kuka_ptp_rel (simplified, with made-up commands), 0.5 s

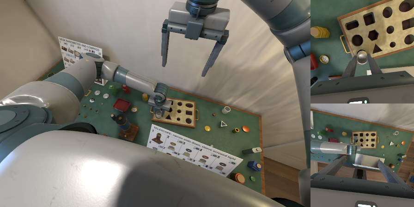R joints 91 7 -63 112 -78 115 -72, 441 34 527, 0 0 -100, 0 -100 0, 128. L joints 62 31 -102 113 57 -76 88, 446 113 77, 0 0 -100, 0 -100 0, 41. Torso joints 884. Base. Camera 119 23 812, 46 17 -87, 34 -94 0

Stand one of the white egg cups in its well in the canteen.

L: PTP_REL {A1 -0.13, A2 0.08, A3 -0.03, A4 -0.14, A5 -0.12, A6 0.14, A7 -0.14}
L: GRIP(31.2)
